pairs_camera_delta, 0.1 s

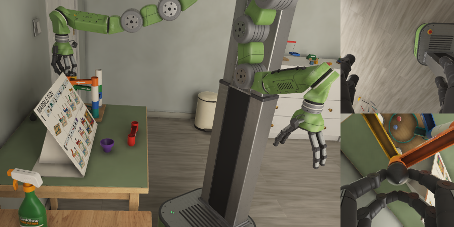R -499 -189 1402, -9 91 41, 91 25 -34, 26, tips 19 -21 146, 18 22 146, -18 5 141, -18 -5 140. L 419 125 977, -9 91 41, -56 -38 73, 126, tips 18 74 147, 18 -74 147, -18 -74 147, -18 74 147. Base. Camera 688, 9 -91 -41

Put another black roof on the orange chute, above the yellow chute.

R: position x=-1 y=+8 z=+3 rotation rx=+0.0 ry=-0.1 rz=+0.1 grip=-15 thumb thumb_x=+0 thumb_y=+33 thumb_z=-18 index index_x=+0 index_y=-46 index_z=-28 middle middle_x=+0 middle_y=-27 middle_z=-18 ring ring_x=+0 ring_y=+27 ring_z=-18 | L: position x=+0 y=+0 z=+0 rotation rx=+0.0 ry=+0.0 rz=+0.1 | base forward=+0 left=+0 turn_left=+0.0
